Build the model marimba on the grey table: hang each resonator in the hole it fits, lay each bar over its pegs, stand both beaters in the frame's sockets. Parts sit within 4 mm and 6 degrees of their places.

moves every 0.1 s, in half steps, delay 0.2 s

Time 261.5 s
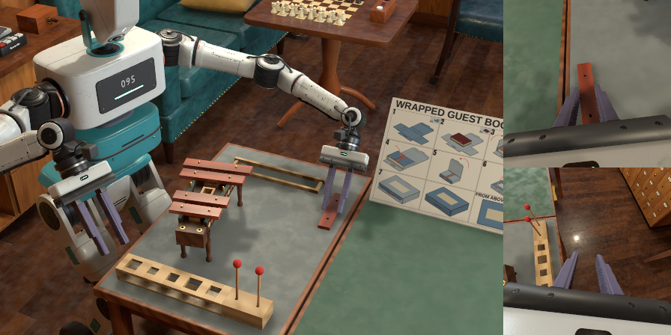C535 R430739522543579456429499430039e333717558 L556798627475576440408499538033e514730710

L500480500
L500464500500496500500
R500500500 L500458500e504470525
L501462501497496500500
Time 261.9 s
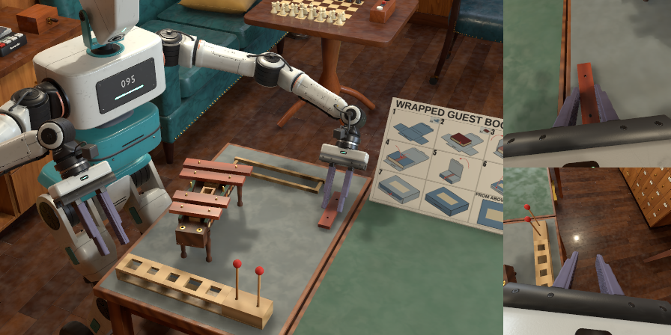C535 R430739522543579456429499430039e333717558 L556796627476577441408500538033e515729712

L501472499499494501500
L501486499
L500496500
hold
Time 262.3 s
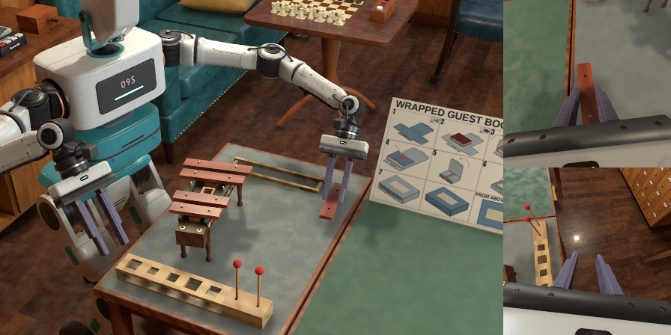C535 R430739522543579456429499430039e333717557 L557788627478576439406500534033e516724717

hold
B498500505
B491500519
R501500501 L500498503 B482499537
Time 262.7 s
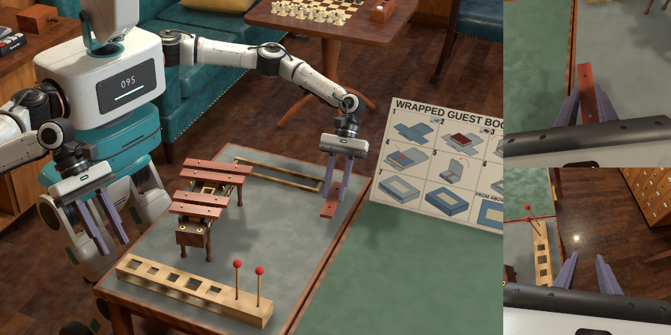C535 R431739522543579457429499429039e333717557 L557788628478576439406500533033e515724717

B476499549
R500498503 B476499551
L500500500 B480499542
B488500524
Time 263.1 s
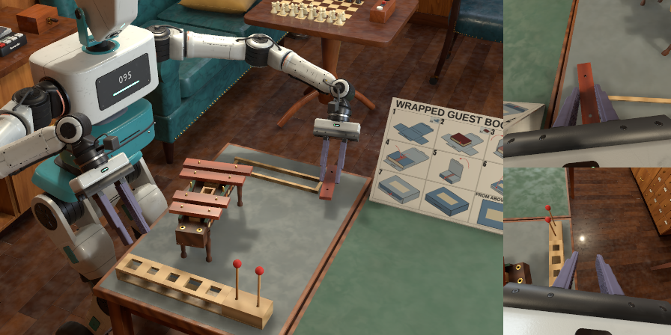C535 R442739533548579462438499422039e340717556 L556787652485576437403500523033e507724733

hold
R498502496 L500502494
hold
hold
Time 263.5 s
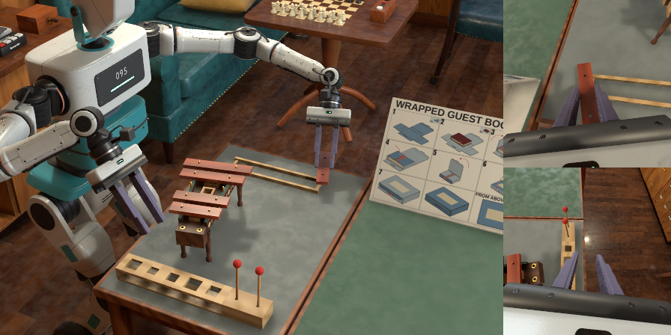C535 R448739539550579464443499418039e346717556 L554788664489576436401500517033e498724746

hold
hold
R500500500
hold
hold
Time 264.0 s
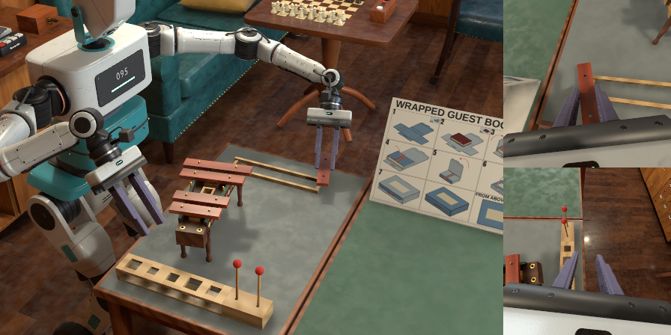C535 R448739538550579464443499418039e346717556 L554788664489576436401500517033e498724745

L499484499
L494464495500496500500
L479444484500488500500
L461434471500478500500
L447436461500470500500
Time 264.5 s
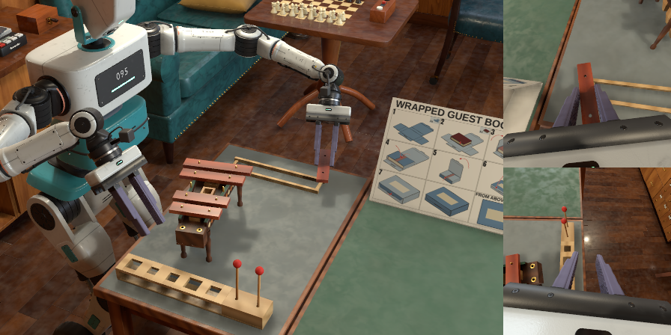C535 R448739538550579465443499418039e346717556 L553783663491576436401500514033e498722747

L436446454500466500500
L429456450499464501500
L427464449497464503500
L429468450497464503500e494436489
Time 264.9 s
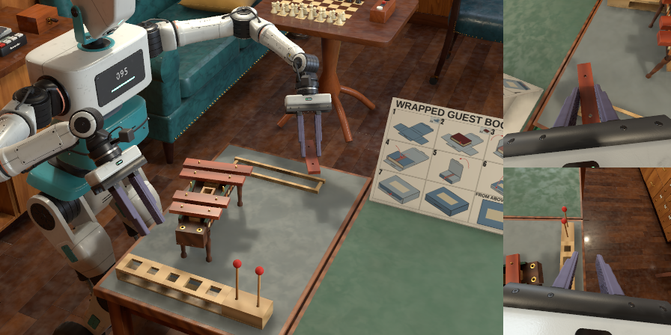C535 R448739539550579465443499418039e346717556 L541770654507577436400501491033e496712759

L430470452500464503500e495432472
L430470452500462503500e497438458
L430472452500462503500e498446445
L432472453500462500500e497452431
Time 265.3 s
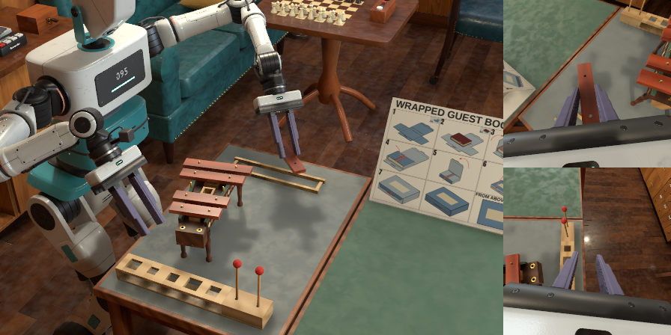C535 R448739538550579464443499418039e346717556 L526763644523576440407500464033e494699758

L433472454500460500500
L432470453499460501500
L431470455499462501500
L431470455500462500500e471456391
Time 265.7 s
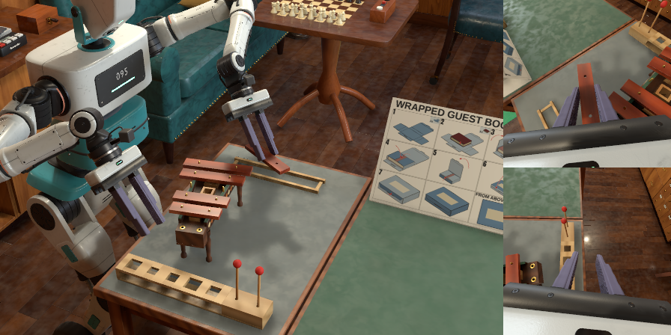C535 R448739539550579464443499418039e346717556 L511757634539576449421500439033e493688743

L429470456500462500500e459456386
L429472456500462500500e451464390
L429476456499462501500e444476391
L429484456499462501500e437486393
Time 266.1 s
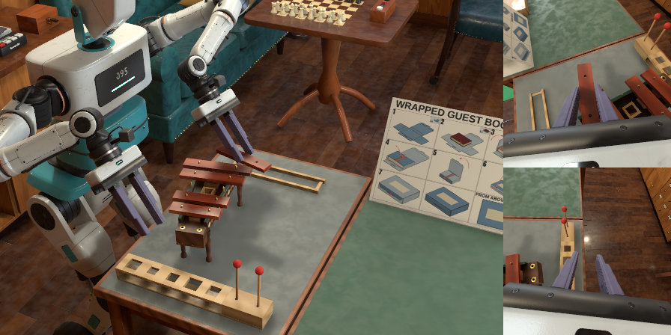C535 R448739538550579464443499418039e346717556 L493749623554576464444500417033e484677714

L431498457500464500500
L437524463499470499500
L447546469499476499500
L471550482500484500500
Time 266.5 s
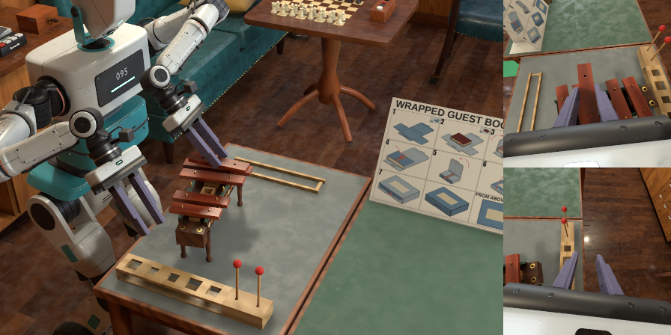C535 R448739538550579464443499418039e346717556 L478749614561576479468499405033e470676692

L488540492
L499522499
hold
hold
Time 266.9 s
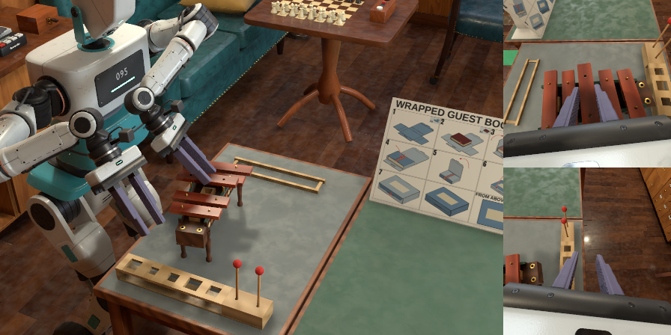C535 R448739539550579464443499418039e346717556 L474758611563576484475499403033e466681684

hold
hold
hold
L499500499
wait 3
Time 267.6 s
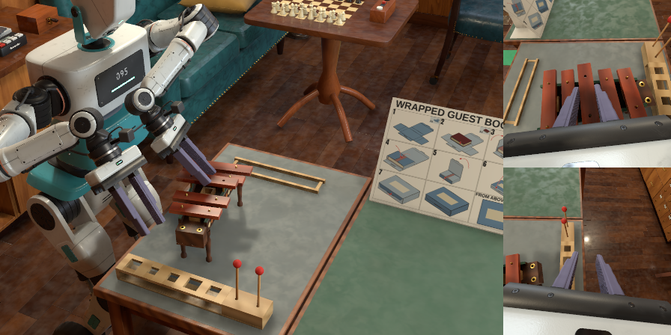C535 R448739539550579465443499418039e346717556 L474758611563576483475499403033e466681684

L500502500501498499500
L499506499504498498500
L497508497507498498500e496518486
Le505522491
L501504499
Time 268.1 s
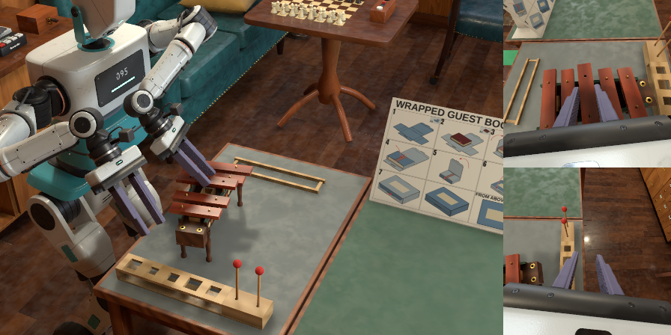C535 R448739538550579464443499418039e346717556 L474759611563576486476502403033e466682683

L503506500
L500508500
L499510501
L500510500
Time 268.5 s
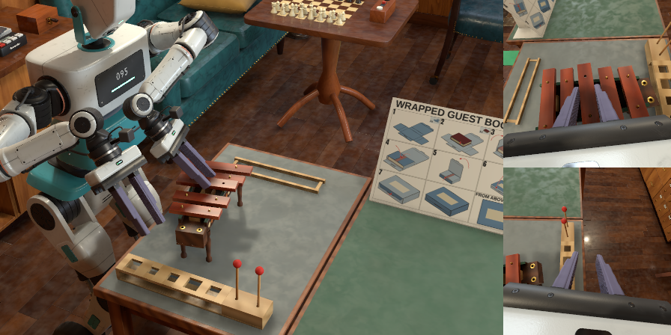C535 R448739539550579464443499418039e346717556 L474760611564576487477503403033e466685682

L500508500
L500508500
L499510499
L499510499
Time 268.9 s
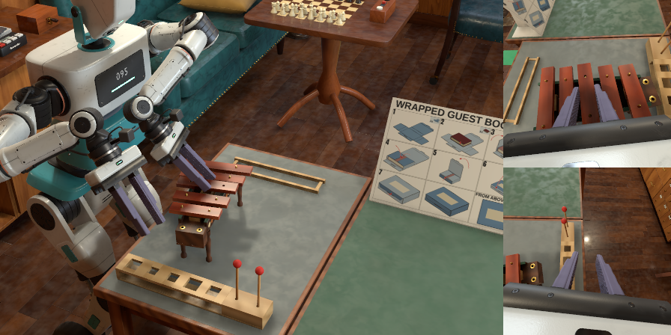C535 R448739538550579465443499418039e346717556 L474762611564576487477503403033e466686681

L500508500
L500508500
hold
hold
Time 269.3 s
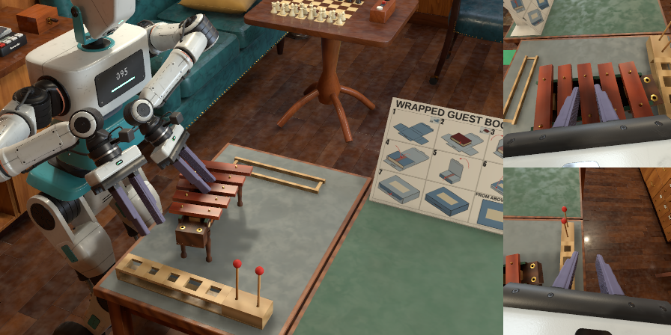C535 R448739539550579464443499418039e346717556 L474764611564576487477503403033e466687681

L500500500
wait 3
L500500500500500500510
L500502500500500500506
hold
L500502500
hold
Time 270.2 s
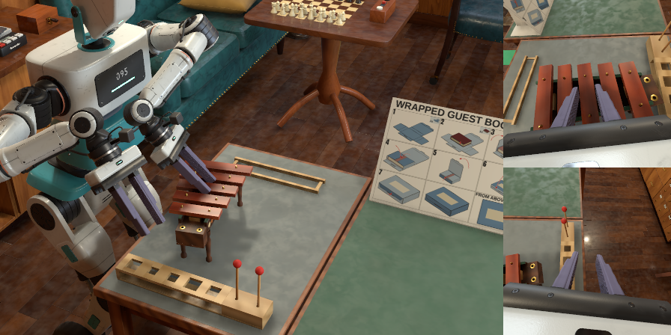C535 R448739538550579464443499418039e346717556 L474764611564576487476503403043e466687681

hold
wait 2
R515504498 L500486500
R535510494 L503468505
R562516491500498500500 L518456524500502500500
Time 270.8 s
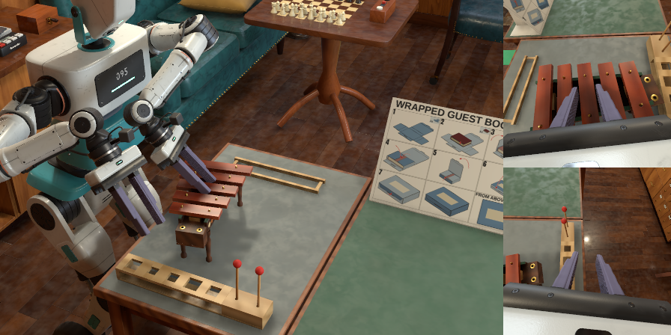C535 R448739538550579464443499418039e346717556 L474764611564576487477503403039e466687681

R584518486499498499500 L534456546
R598522486499498499500 L549462565499504501500
R602524484499498499500 L557472574500504503500
R604522482497498497500 L560480580501504501500
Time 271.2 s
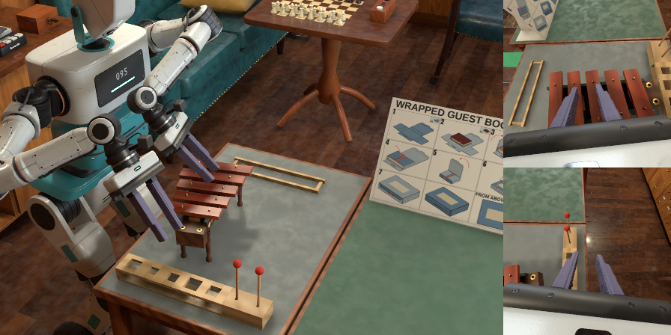C535 R460742536550579465443500418039e358720555 L478756616564576486475503403039e470682688

R605522481 L560486583501504501500
R604524482497498497500 L560488583501504501500
R600524484 L560488583501504501500e532492606
R591526485498498496500 L562488581501504501500e525496608
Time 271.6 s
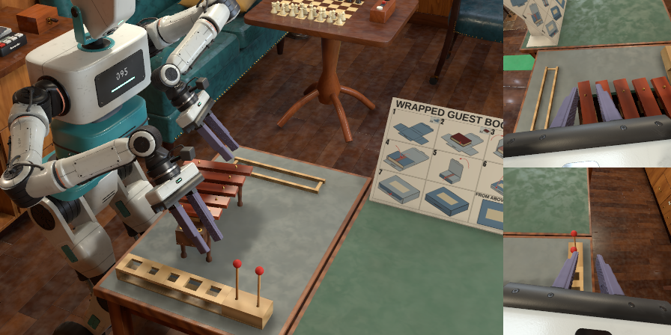C535 R483748532551579466445499417039e378722557 L490751633562577483472502404039e482677708

R581526487 L562486581500504503500e519504611
R559526491 L560488583500504500500e514512611
R535522494 L560488583500504500500e505518612
R515514495 L559488581501504501500e498522611
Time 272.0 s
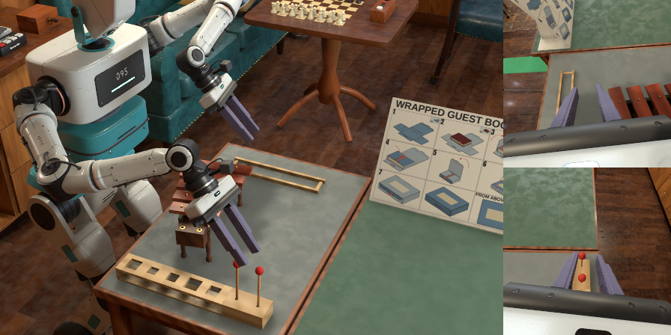C535 R503754529552578466446500416039e396722564 L504748651560577481468501405039e488677732

R505504497499498499500 L560486583501504501500e490526608
L560486583501504501500
L560486583499504501500
L562488581499504501500
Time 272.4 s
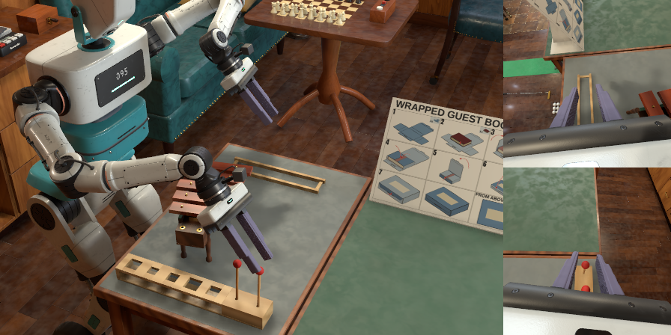C535 R508757528553578466446499416039e401723566 L517746669559578478464501407039e488682757

L562488581501504501500
L559486581501504501500e467536570
L559486581500504500500e466534563
L557488577500504500500
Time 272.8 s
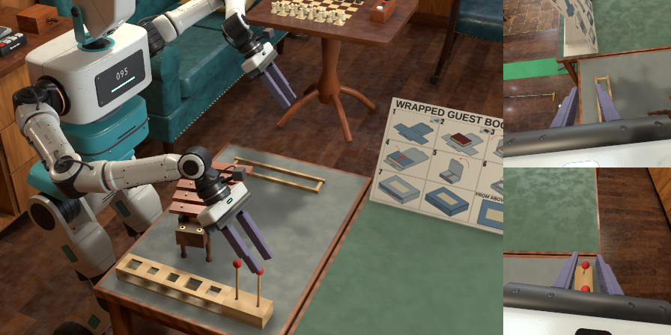C535 R508757528553578466447499415039e400723566 L531743687557579476461500408039e483692777

L551490569
L539492553500502500500
L526496534
L512498516
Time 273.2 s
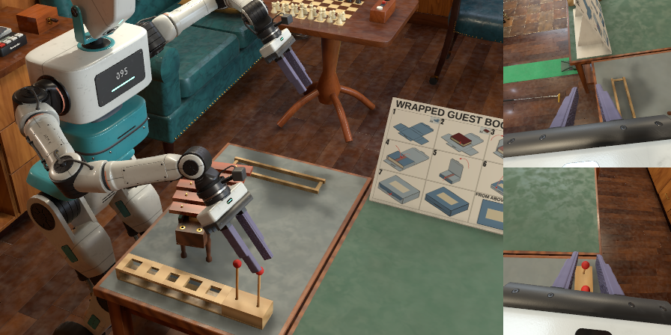C535 R508757528553578466447499415039e400723566 L543740703556579474458500409039e476699789

hold
L500498500
hold
R500502500
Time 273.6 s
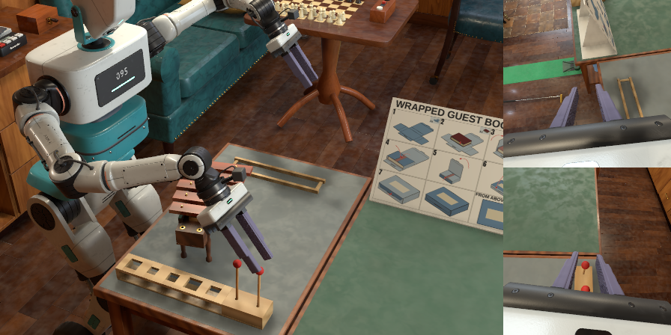C535 R508757528553578466447499415039e400723566 L546739708555579473457499409039e475702791

R500512500
R500524500500502500500
R500532500
R500534500
R500530500
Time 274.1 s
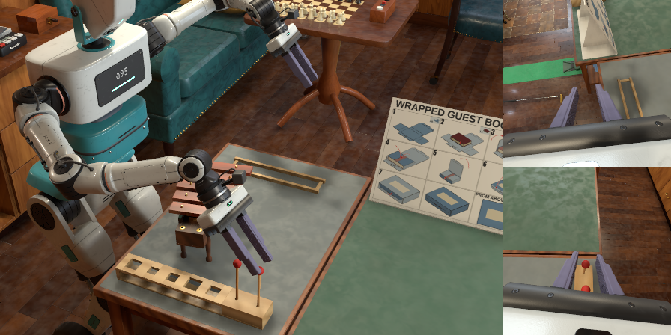C535 R508760528553578466446499416039e400724566 L547739708556579474458500409039e475701791

R500520500500500497472
R500512500
R500504500500500500500
R500500500
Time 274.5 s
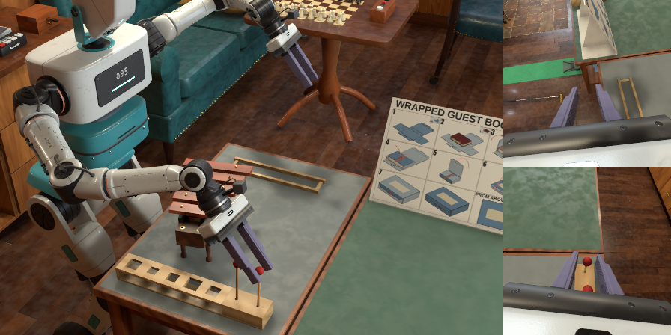C535 R508766529553577465446500416039e399727566 L547739708556579474458500409039e475701791

hold
hold
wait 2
R500484500
R500466500
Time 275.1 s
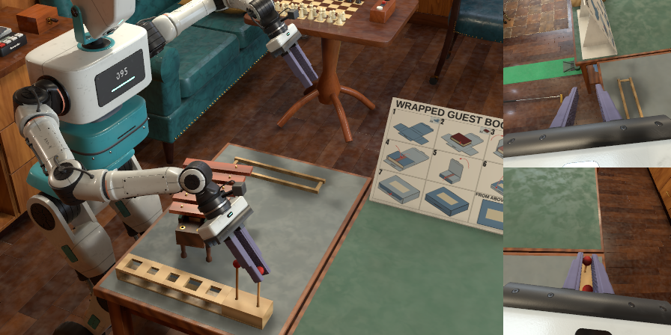C535 R508766528553577465446500416018e399727566 L547739708556579474458500409039e475701791

R500450500
R501442501
R500428503
R499416504
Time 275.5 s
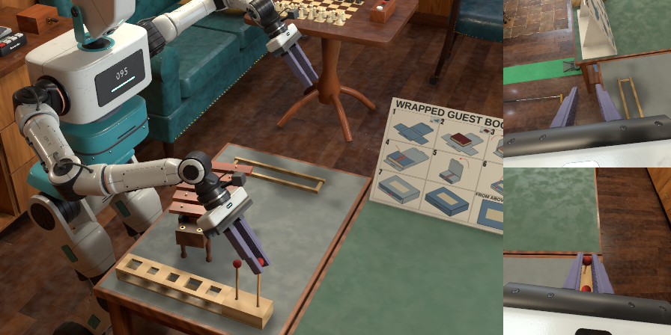C535 R508758528554577465446500416018e400724566 L547739708556579474458500409039e475701791

R495404506
R492398512500498500500
R483400522500494500500
R474412536500492500500
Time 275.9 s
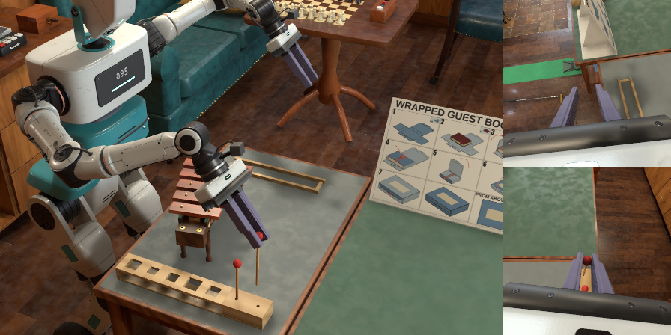C535 R507739530554577466446500416018e402716567 L547739708556579474458500409039e475701791

R455446557500488500500
R439482575503484500500
R433502582503482500500 L500500500
R431506584503482500500
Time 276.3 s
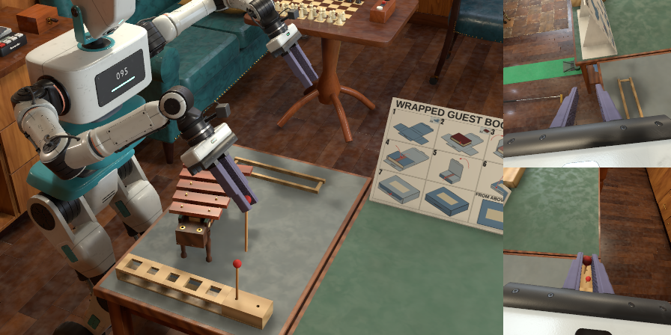C535 R500723540557576469453500412018e398709565 L547739708556579474458500409039e475701791

R433508585501482501500
R433508585501482501500
R434510583504480501500
R435518579504482501500
